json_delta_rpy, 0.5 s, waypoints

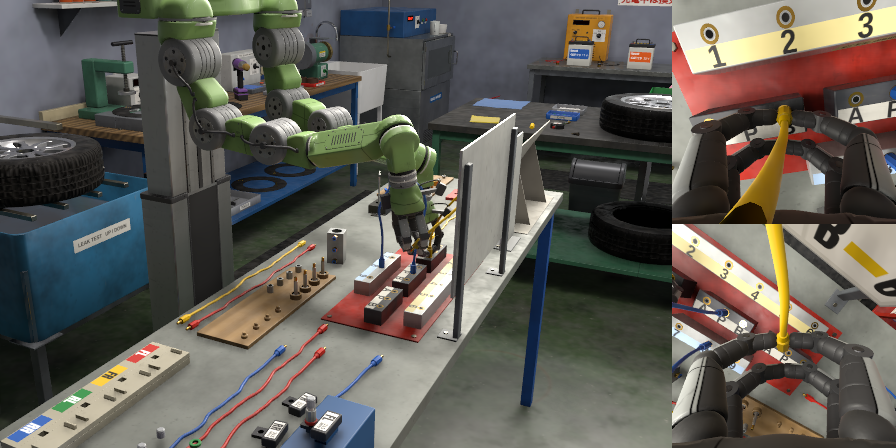R 662 -193 153, 13 11 -99, 59 -81 -1, 8, tips 19 -13 130, 18 12 131, -18 5 129, -18 -5 129. L 601 50 35, 11 -3 -99, -19 -98 0, 10, tips 18 13 129, 18 -13 129, -18 -6 129, -18 4 129. Base. Camera 1174 -1549 720, -43 84 -34, 89 46 1

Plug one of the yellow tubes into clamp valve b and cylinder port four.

{"right": {"position": {"x": 0.3, "y": 0.2, "z": 0.1}, "rotation": {"roll": 0.0, "pitch": 0.1, "yaw": -0.5}, "grip": 0.00, "thumb": {"thumb_x": 0.2, "thumb_y": 18.5, "thumb_z": -13.3}, "index": {"index_x": -1.0, "index_y": -29.9, "index_z": -24.8}, "middle": {"middle_x": 0.0, "middle_y": -24.8, "middle_z": -21.3}, "ring": {"ring_x": 0.0, "ring_y": 24.4, "ring_z": -20.3}}, "left": {"position": {"x": -0.1, "y": -0.2, "z": 0.9}, "rotation": {"roll": 0.2, "pitch": 1.0, "yaw": -0.1}, "grip": 0.00, "thumb": {"thumb_x": 0.9, "thumb_y": -17.3, "thumb_z": -11.5}, "index": {"index_x": -1.0, "index_y": 27.9, "index_z": -20.3}, "middle": {"middle_x": 0.0, "middle_y": 24.1, "middle_z": -19.9}, "ring": {"ring_x": 0.0, "ring_y": -24.8, "ring_z": -20.9}}, "base": {"forward": -0.1, "left": -0.3, "turn_left": 0.0}}
